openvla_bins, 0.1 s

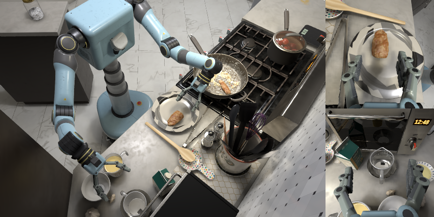R -162 282 856, 70 70 16, -57 68 -46, 104. L 113 -18 1150, -52 78 34, -76 -61 24, 74. Camera 1036, 0 -53 -85

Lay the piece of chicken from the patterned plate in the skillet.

122 119 123 129 124 122 254 128 128 128 128 128 128 181
